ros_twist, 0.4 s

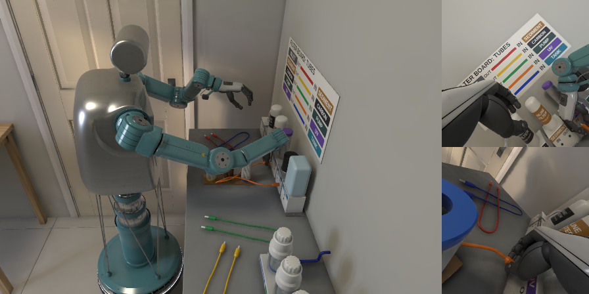R 623 -133 48, 5 -2 -100, 24 97 0, 8, tips 16 34 124, 21 57 125, 4 57 125. L 549 -3 282, 52 -20 -83, -77 30 -56, 27, tips 15 -25 125, 21 -67 125, 4 -68 125. Base. Camera 46 -1133 928, 27 77 -58, 95 -31 3

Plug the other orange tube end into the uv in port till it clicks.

right_twist: {linear: {x: 0.008, y: -0.004, z: 0.001}, angular: {x: 0.00, y: 0.00, z: 0.00}}
right_gripper: {position: 0.000}
right_thumb: {thumb_x: 0.000, thumb_y: 0.000, thumb_z: 0.000}
right_index: {index_x: 0.000, index_y: 0.000, index_z: 0.000}
right_middle: {middle_x: 0.000, middle_y: 0.000, middle_z: 0.000}
left_twist: {linear: {x: 0.000, y: 0.000, z: 0.000}, angular: {x: 0.00, y: 0.00, z: 0.00}}
left_gripper: {position: 0.027}
left_thumb: {thumb_x: 0.000, thumb_y: 0.000, thumb_z: 0.000}
left_index: {index_x: 0.000, index_y: 0.000, index_z: 0.000}
left_middle: {middle_x: 0.000, middle_y: 0.000, middle_z: 0.000}
cmd_vel: {linear: {x: 0.000, y: 0.000}, angular: {z: 0.000}}
